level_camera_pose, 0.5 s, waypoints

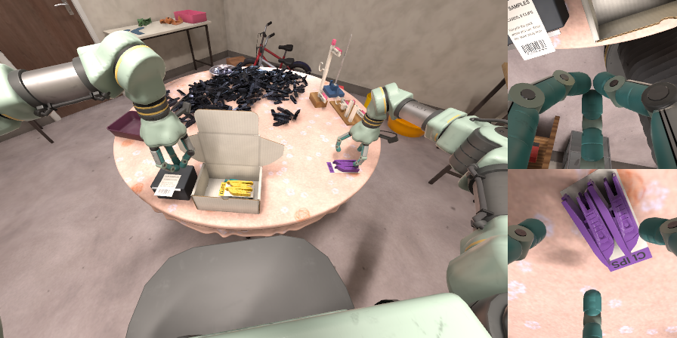R 393 507 535, 0 100 7, -86 4 -51, 82, tips 0 -49 146, 43 25 146, -42 24 146. L -199 350 330, 0 100 0, 99 0 14, 4, tips 0 10 147, 8 -5 146, -9 -5 146. Base. Head -8 48. Camera 578, 0 75 66, 100 0 0
R598627384500600507414504449082t500500500i500500500m500500500 L450588332500600500599500514004t500500500i500500500m500500500 B500500500 E500500

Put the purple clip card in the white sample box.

R597640384500600506415503448096t500493501i506504500m494504500 Lt500500499
